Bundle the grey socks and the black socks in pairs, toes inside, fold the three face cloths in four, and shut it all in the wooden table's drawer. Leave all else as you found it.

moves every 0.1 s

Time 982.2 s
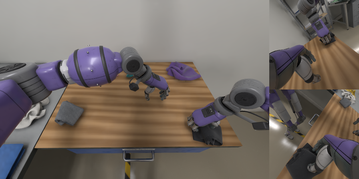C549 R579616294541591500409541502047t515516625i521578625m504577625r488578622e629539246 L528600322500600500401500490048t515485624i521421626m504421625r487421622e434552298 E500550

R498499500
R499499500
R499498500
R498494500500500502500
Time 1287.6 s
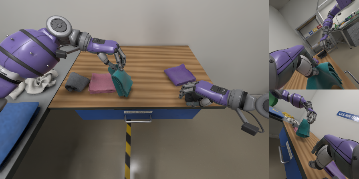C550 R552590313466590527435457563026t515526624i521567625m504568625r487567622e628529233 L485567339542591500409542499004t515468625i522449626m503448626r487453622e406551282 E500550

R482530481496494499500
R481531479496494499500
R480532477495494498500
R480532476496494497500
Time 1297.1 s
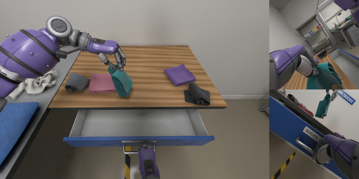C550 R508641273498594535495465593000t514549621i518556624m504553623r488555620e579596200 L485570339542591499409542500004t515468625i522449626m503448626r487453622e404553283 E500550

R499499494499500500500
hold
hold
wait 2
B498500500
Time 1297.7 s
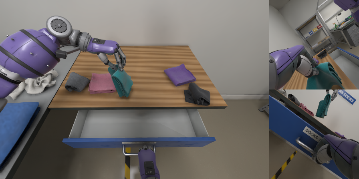C550 R509639272497594535494465594000t514549621i518556624m504553623r487555620e581593200 L485568339542591500409542499004t515468625i522449626m503448626r487453622e406551282 E500550

B496500500
B494500500
B492500500
B491500500
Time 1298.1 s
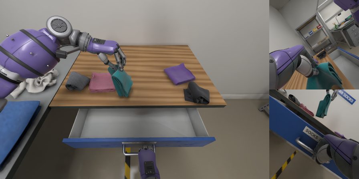C550 R508641269497594535494465594000t514549621i518556624m504553623r487555620e580596197 L484570337542591500409542500004t515468625i522449626m503448626r487453622e404554279 E500550

B490500500
B490500500
B490500500
Rr500498499 B491500500
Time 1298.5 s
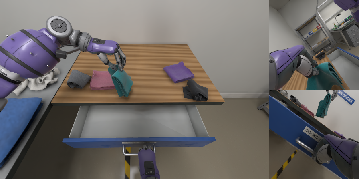C549 R508643268497594535494465594000t514549621i518556624m504553623r487555620e579598196 L484572336542591500409542500004t515468625i522449626m503448626r487453622e404555279 E500550

B492500500
B493500500
B495500500
B496500500
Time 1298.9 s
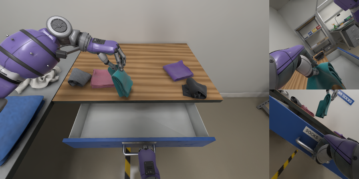C550 R511642267497594535495465594000t514549621i518556624m504553623r487556620e582597196 L487571335542591500409542500004t515468625i522449626m503448626r487453622e407555278 E500550

hold
hold
hold
R500500500
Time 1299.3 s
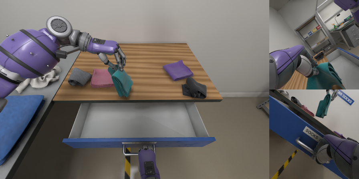C550 R511642268497594535495465594000t513549621i518556624m504553623r487555620e582597196 L487571335542591500409542500004t515468625i522449626m503448626r487453622e407555278 E500550

hold
Rr500499500
hold
Re504501509
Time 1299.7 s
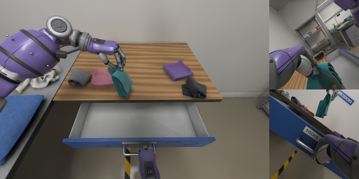C550 R508642267497594535494465594000t513549621i518556624m504553623r487555621e580596196 L484571335542591500409542500004t515468625i522449626m503448626r487453622e404554278 E500550

Rr500498500e510503523
Re512504532
R499499500500500500500e511503535
Rr501498499e509501535
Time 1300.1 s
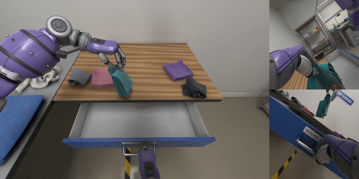C550 R511642268497594535495465593000t513549621i518556624m504554623r487555621e586598208 L487571335542591500409542500004t515468625i522449626m503448626r487453622e407555278 E500550

Ri501479490r501497499e507501536
Re505500536
R499499500i500481491r500498499e503499535
R499499499i497484493r500498499e501499529
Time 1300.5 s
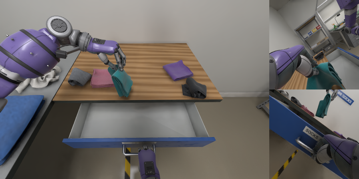C550 R508642267497594535495465593000t513550621i520556624m504554623r487554621e586598223 L484571335542591500409542500004t515468625i522449626m503448626r487453622e404554278 E500550

R499499497i498482492e500499514
R500498495i500480491r500499500e500500502
R499498491500499500500i497482492
R499498489t505525485r500498499
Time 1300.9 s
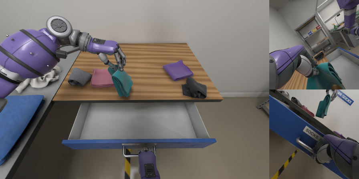C550 R511643266497594535495465593000t515551621i526555624m504553623r487554621e589598226 L487571335542591500409542500004t515468625i522449626m503448626r487453622e407555278 E500550

R499498488500499500500
R497498487i492487494m501496498r501497499
R497497487500498500500i491488495
R498497487i493485493
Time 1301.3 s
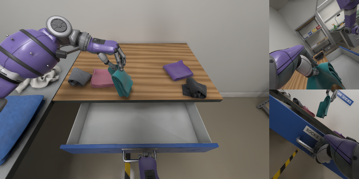C550 R511643261497594535494465594000t515552620i522557625m505553622r488552620e589598223 L487571335542591500409542500004t515468625i522449626m503448626r487453622e407555278 E500550

R499497487501498499500i497481491r501497499
R499497487t505523486i498480491m500496498
R499497488r500498499
R499497488i497482492
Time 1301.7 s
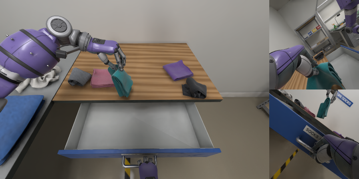C550 R511643256497594535493465593000t516552620i527555624m504552622r488551620e589598221 L487571335542591500409542500004t515468625i522449626m503448626r487453622e407555278 E500550

R497497488501498500500t503524485i493485494
R497497490
R499497492t505523486i497481492e500499499
R499497494i499479490e500500501
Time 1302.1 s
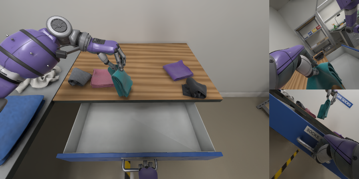C550 R508643253497593536491464593000t514552620i520557625m504552622r488552620e587597219 L484571335542591500409542500004t515468625i522449626m503448626r487453622e404554278 E500550

R499497496
Ri500478490
hold
hold
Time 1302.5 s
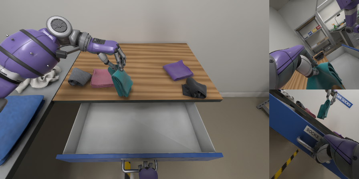C550 R511643253497593536491464593000t516552620i524556625m504552622r488551620e590598220 L487571335542591500409542500004t515468625i522449626m503448626r487453622e407555278 E500550

Ri497481492
R498497498499498500500t502514493i497490496m500498499r500499500
R498499496498495500500t499501499i497499500m500501500r500501500
R499499496499494500500t499499500i496502500
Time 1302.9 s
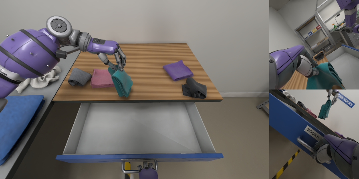C550 R511643252496594534488466593000t516552620i524558626m504552622r488551620e591597220 L487571335542591500409542500004t515468625i522449626m503448626r487453622e407555278 E500550

Rt500498500i499501500m500502500r500503500
R500500498t500498500i500501499m500503500r500503500
Rt499497500i500501499m500504500r500503500
Rt499486503i500506500m500510502r500510501
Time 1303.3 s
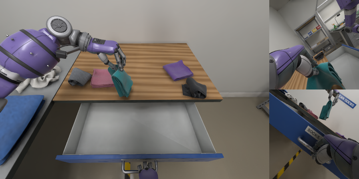C550 R511643252495594534486466593000t516550620i524561625m504555622r488555620e592597220 L487571335542591500409542500004t515468625i522449626m503448626r487453622e407555278 E500550

Rt499481504i499508500m500511503r500511501
Rt499483503i497507500r500509501
Rt500490502i497501500m500504502r500504501
Rt500494501i498498500
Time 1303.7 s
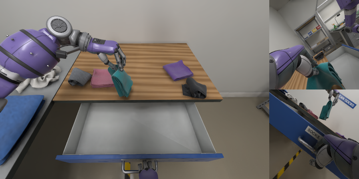C550 R511643252495594534486466593020t515530624i521568625m504565625r488566621e592597220 L487571335542591500409542500004t515468625i522449626m503448626r487453622e407555279 E500550

Rm500502501
hold
R500498501 L500498500
R500493501e500494501 L500492500e507504499
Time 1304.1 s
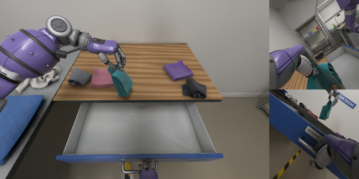C550 R511643252495594534486466593022t515528624i521566625m504565625r488566622e592596220 L487571335542591500409542500004t515468625i522449626m503448626r487453622e407555279 E500550

R500485502e500485502 L500483500501500500500e512503499
R500479503m499502500e500480501 L500478500e513496499
R500474503501500500500e501478500 L500472500e513490500
R500474504e500478501 L500473500500500500500e512487500
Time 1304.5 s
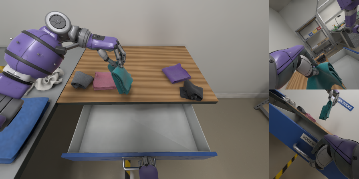C550 R507638259495593536486464592022t515528624i521566625m503566625r488566622e589595228 L483565342542591501409542500004t515468625i522449626m503448626r487453622e409559284 E500550

R500473507502500500500m500503501e500478503 L500476501e510484499
R500473509504500500500e500478504 L500479501e509483498
R500473511504500500500e500477505 L500481500e508483497
R500473511504500500500m500501500e500477505 L500481500e508482496
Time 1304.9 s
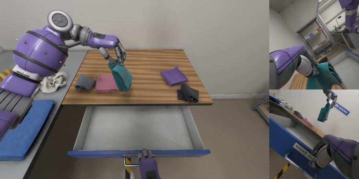C549 R509636265495591540487459590023t515528624i521566625m504567626r488566622e590595229 L487566344542591500409542502004t515468625i522449626m503448626r487453622e415562287 E500550

R500470512506500500500m500499499e500476505 L500479500501500500500e510481496
R500469512506500500500e500475505 L500481500e512482496
R500471511505500500500e499475504 L501486499499500500500e513483494
R500482507503500500500e499479503 L501496500e513487494
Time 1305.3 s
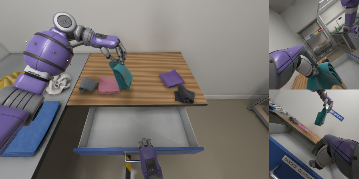C550 R506636273495588548486452587023t515528624i521566625m504566625r488566622e587596235 L482571346542591500409542500004t515468625i522449626m503448626r487453622e416566286 E500550

L500502500499500501500e509496496
L500504500
hold
R500498501501500500500
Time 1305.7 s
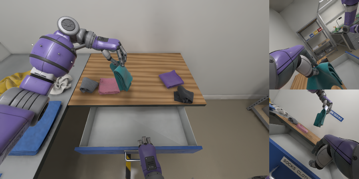C550 R507637277495588548486452587023t515528624i521566625m504566625r488566622e588595238 L484574349542591500409542500004t515468625i522449626m503448626r487453622e420567289 E500550

hold
hold
hold
hold
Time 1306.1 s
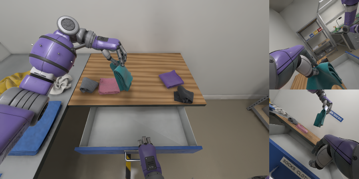C550 R507637277495587548486451586023t515528624i521566625m504566625r488566622e588595238 L484574349542591500409542500004t515468625i522449626m503448626r487453622e420567289 E500550

L500499500500500499500
hold
hold
hold
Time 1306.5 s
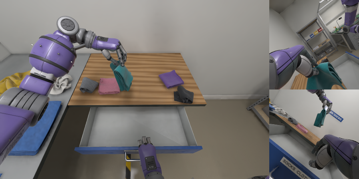C550 R507637277495587548486451586023t515528624i521566625m504566625r488566622e588595238 L484574349542591500409542500004t515468625i522449626m503448626r487453622e420567289 E500550

hold
hold
hold
hold
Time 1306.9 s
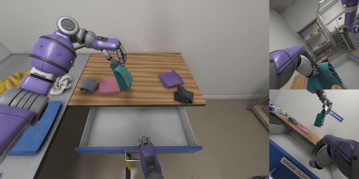C550 R507637277495587548486451586023t515528624i521566625m504566625r488566622e588595238 L484574349542591500409542500004t515468625i522449626m503448626r487453622e420567289 E500550

hold
hold
hold
R501498508498498500500t500497500i500502500m500502500r500503500
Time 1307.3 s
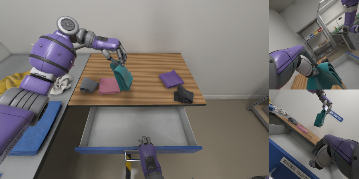C550 R507637277495588548486452587023t515528624i521566625m504566625r488566622e588595238 L484574349542591500409542500004t515468625i522449626m503448626r487453622e420567289 E500550

R501496516496496499500t500493500i500506500m500506500r500506500
R502494524494494498500t500494500
R503493530492492498500
R503491537490490498500e515478532
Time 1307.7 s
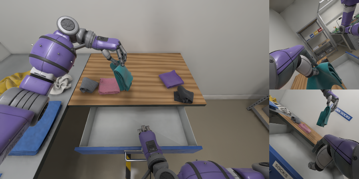C550 R508635288493592538476461589035t515522624i521572625m504572625r488572622e592591246 L484574349542591500409542500004t515468625i522449626m503448626r487453622e420567289 E500550

R503489539490489498500e515474535
R503488539490489498500e513472533
R504488538489489498500e511471531
R504488537491488497500e510469529
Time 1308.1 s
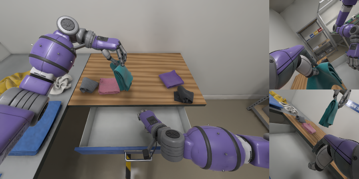C550 R510630305491597522460476588035t515522624i521572625m504572625r488572622e598579260 L484574349542591500409542500004t515468625i522449626m503448626r487453622e420567289 E500550

R505488534494487497500e508470525 L499500500
R507487534496486497500
R510488532497485497500 L499500499
R511487531497485497500 L499499499
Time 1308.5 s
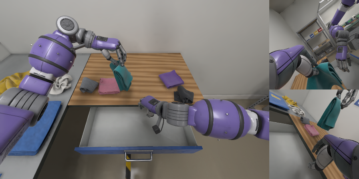C550 R513624319492599515440484578035t515522624i521572625m504572625r488572622e602566270 L484573349542591500409542500004t515468625i522449626m503448626r487453622e420567289 E500550

R514487531497485497500 L498500498
R515486530497485497500 L498500498
R516486529498486497500 L498500498
R516486529498486497500e497461519 L498500498
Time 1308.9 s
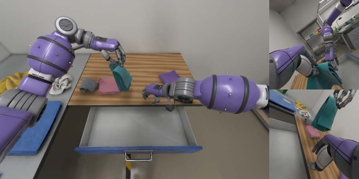C550 R520619332494599510424489564035t515522624i521572625m504572625r488572622e603551277 L483574348542591500409542500004t515468625i522449626m503448626r487453622e419567288 E500550

R516486529498485496500e493461519 L499500498
R517484530500485496500 L500500496
R517485530502486496500 L500501494500500501500
R519486529504486496500 L501503490
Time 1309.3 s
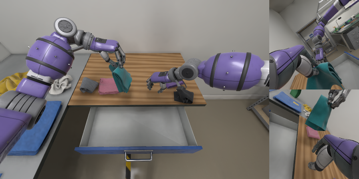C550 R528613345498599510411494546035t515522624i521572625m504572625r488572622e600538283 L483574346541591500409541500004t515468625i522449626m503448626r487453622e418568287 E500550

R521485530505486496500 L502503487
R522485530505485496500 L503504484500500501500
R521486528505485496500 L504506483
R521485526506486496500 L504507482
